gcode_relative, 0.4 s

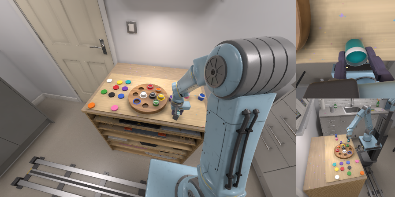R 429 113 42, 0 0 -100, 17 -99 0, 38. Base. Camera 19 199 582, 67 12 -73, 18 -98 0

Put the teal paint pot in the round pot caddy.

G91 G1 X1.6 Y18.1 Z31.3 A0.1 B-0.5 C-1.9 S0.0
